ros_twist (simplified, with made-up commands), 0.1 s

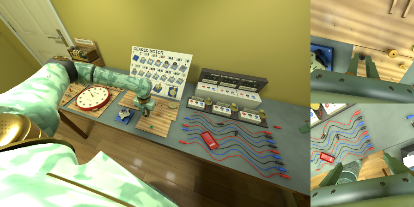R 519 -355 232, 0 0 -100, 0 -100 0, 110. L 443 271 24, 0 0 -100, 17 -98 0, 20. Base. Camera 148 39 530, 58 33 -74, 49 -87 0

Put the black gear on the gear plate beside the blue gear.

right_twist: {linear: {x: 0.000, y: 0.000, z: 0.000}, angular: {x: 0.00, y: 0.00, z: 0.00}}
right_gripper: {position: 0.110}
left_twist: {linear: {x: -0.007, y: -0.002, z: -0.004}, angular: {x: 0.00, y: 0.00, z: 0.00}}
left_gripper: {position: 0.020}
cmd_vel: {linear: {x: 0.000, y: 0.000}, angular: {z: 0.00}}
